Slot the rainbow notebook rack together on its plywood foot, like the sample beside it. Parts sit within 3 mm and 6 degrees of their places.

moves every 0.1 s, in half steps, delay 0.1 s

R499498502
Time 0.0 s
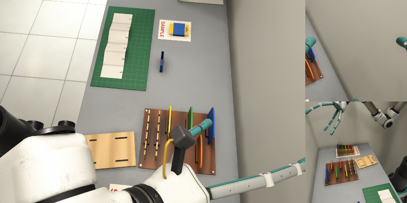C564 R540599269577555534549484414175t500404700i583548700m417548700e410612250

B500503499
B500509496
R497496505 B501519491
B501529487
B502539483
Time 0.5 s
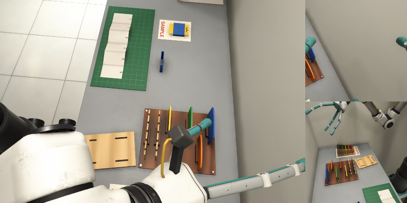C564 R539599269577555533547485413175t500404700i583548700m417548700e409612253

B502548479
B503555475
B503560472
B503564470
B503568469
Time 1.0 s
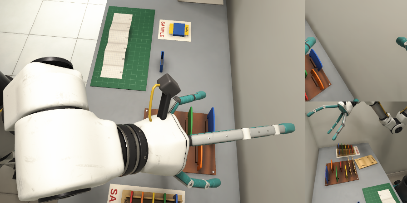C564 R536599284580555526540484410175t500404700i583548700m417548700e406612276

B504571468
B505572467
B504572467
B504570468
B504567469
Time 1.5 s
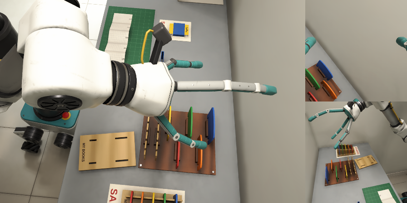C564 R534599302582555516529484406175t500404700i583548700m417548700e403612308

B504562471
B503557474
B502550478
B502542481
B501534485
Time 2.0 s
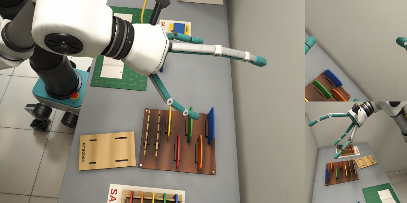C564 R534599316583555508520484403175t500404700i583548700m417548700e404612336

B501525489
B500515493
hold
hold
hold
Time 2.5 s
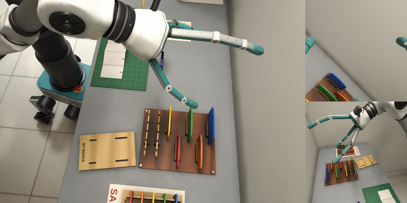C564 R534599321583555506517484403175t500404700i583548700m417548700e404612346

hold
hold
hold
R501496509 B500500500
R499502506
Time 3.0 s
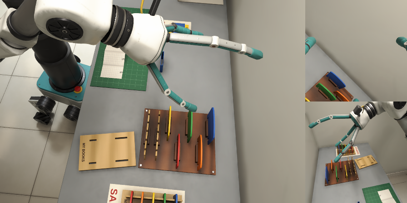C564 R534599320584555506517485403175t500404700i583548700m417548700e404612346

R498512501e504514507
R498520501e507522510
R499516503e510522512
Re508514509
hold
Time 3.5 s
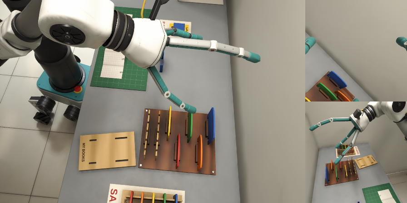C564 R534602319583555506517485403175t500404700i583548700m417548700e405615347

hold
R497498502
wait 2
R491508497489492509500t500504500i497498500m503498500
R482518490480482517500t500509500i492495500m508495500
R474526486471476526500t500512500i490494500m510494500
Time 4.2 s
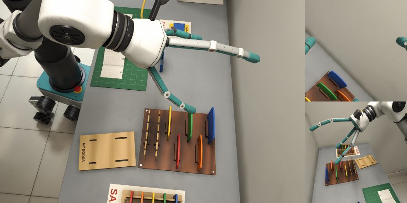C564 R533603319583555506518484403175t500405700i583548700m417548700e406616347

R471528485468472528500t500511500i490495500m510495500
R471528485467472531500t500511500i490495500m510495500
R471528485467470531500t500511500i490495500m510495500
R471530485467470531500t500511500i491494500m509494500
R471532485469470530500t500511500i491494500m509494500
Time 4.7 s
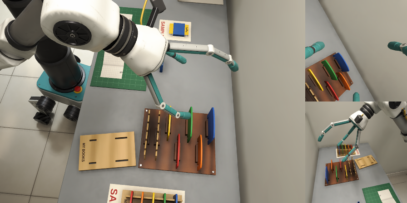C564 R527609316570571506539470413140t500424700i566538700m434538700e405610334

R471530485468472528500t500511500i491494500m509494500
R471532485466472529500t500511500i490495500m510495500
R472530487466472529500t500511500i490495500m510495500
R472532487467472531500t500511500i490495500m510495500
R472532487467472531500t500511500i490494500m510494500
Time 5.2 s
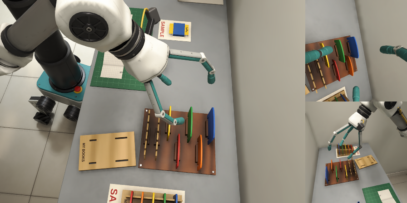C564 R521617312554584501561462431105t500442700i551530700m449530700e405604324

R472532487467472531500t500512500i490494500m510494500
R472532490469472530500t500512500i490494500m510494500
R472532490468472528500t500512500i490494500m510494500
R472534490468472528500t500512500i490494500m510494500
R471536488466472529500t500512500i489494500m511494500
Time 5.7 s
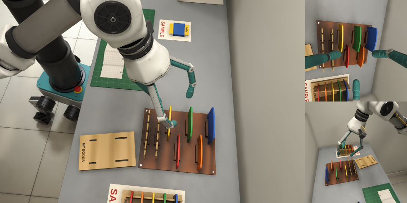C564 R514625309536593490581464453069t500461700i536521700m464521700e407599317

R471544488469472530500t500513500i489494500m511494500
R468554487470474527500t500513500i489494500m511494500
R467568486473476525500t500506500i489493500m511493500
R463580483475478524500t500506500i495497500m505497500
R461588485476480522500t500502500m501499500
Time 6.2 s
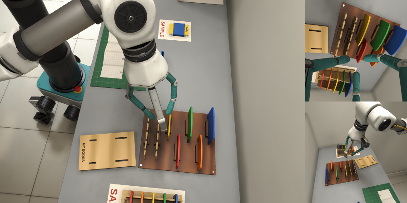C564 R508635304521594475593473477030t500480700i519511700m481511700e406596314

R463586483477480520500t500509498i493496497m507496497
R472564490t500501500i498499500m502499500
R483534496491492508500
hold
hold
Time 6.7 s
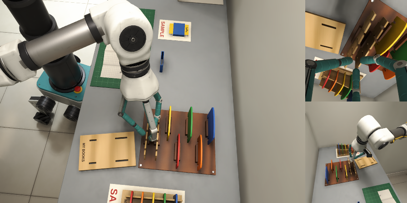C564 R501650301514593465598482491020t500484700i514508699m486508699e402598313

R499498503
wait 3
R500494504
hold
hold
R498496504
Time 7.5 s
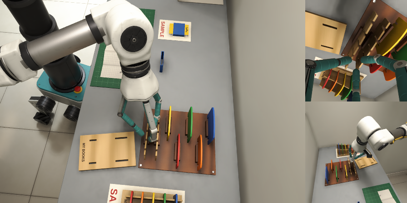C564 R501650301513592464598483491022t500483700i515509700m485509700e403598314

hold
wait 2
R497512507499500498500
R496528512
R494544513
R497550509
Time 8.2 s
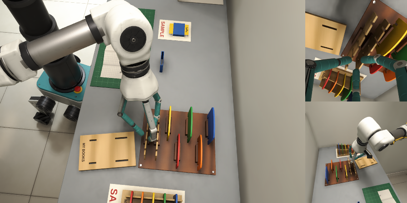C564 R501652301513592464598483491022t500483700i515509700m485509700e402598314

R496548505
R498542504t500504500i497498500m503498500
R497530502t500506500i495497500m505497500
Rt500506500
R497506502t500506500i495497500m505497500
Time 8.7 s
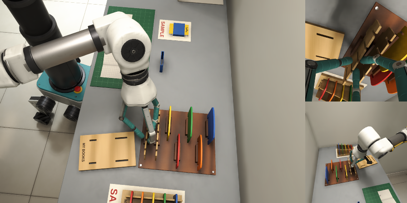C564 R500661302513592464598482491016t500487700i512507700m487507700e401600316

Rt500506500i495497500m505497500
Rt500502500i495497500m505497500
Rt500500499i499499499m505496499
Rt500504499i498498499m502497499
Rt500520492i480488490m519488490
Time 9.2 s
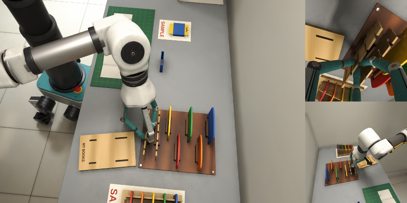C564 R500662302513592464598482491005t500490700i507505700m494505700e400601316

Rt500535483i462477477m536478477
Rt500544475i452470464m548470464
Rt500542477i453469465m546469465
Rt500540479i453470465m547469465
Rt500539479
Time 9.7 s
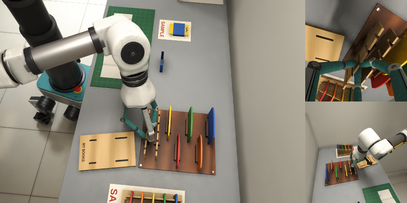C564 R500662302513592464598482491000t500495698i503505699m497505699e400601316

hold
R499486503
R499468503500498500500
R497454502500494500500
R491454501502486499500
R484464501501476497500
R476480499502464496500e445474455
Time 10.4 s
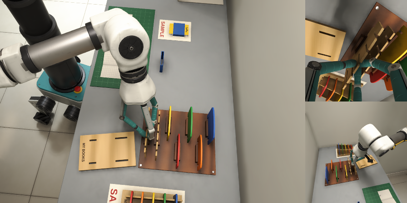C564 R500657302514592465598482494000t500495698i503505699m497505699e400599315

R470490498503456498500
R470494498505452497500
R470498498505450497500
R470496498505450497500
R470498498503450498500
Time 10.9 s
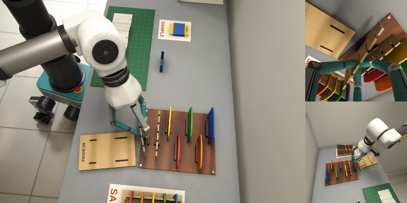C564 R496655302526593472596480521000t500495698i503505699m497505699e388594306

R470496498504450495500
R470498498505450497500
R471498495505450497500
R472496497505450497500
R472498497504450495500
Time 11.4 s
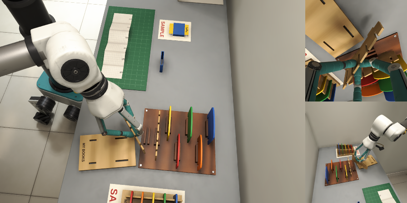C564 R490655302535593486582477552000t500495698i503505699m497505699e375585297

R472498497504450495500
R472498497504448495500
R473498496503448498500
R473496496503450498500
R473496496503450498500
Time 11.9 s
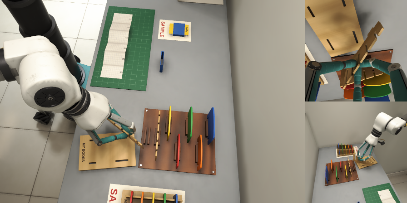C564 R485655302540592501559473576000t500495698i503505699m497505699e367573291

R473496496505450497500
R473498496505450497500
R473498496505450497500
R476498496505450497500
R477498498505450497500
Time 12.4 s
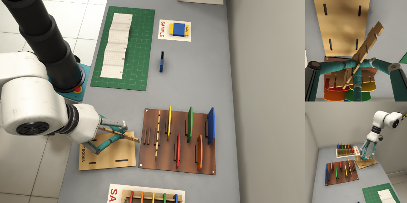C564 R480655302538591518529470591000t500495698i503505699m497505699e364564287

R477500498503452498500
R478504500502454496500
R481510500502462496500
R486524500502472499500
R491526501
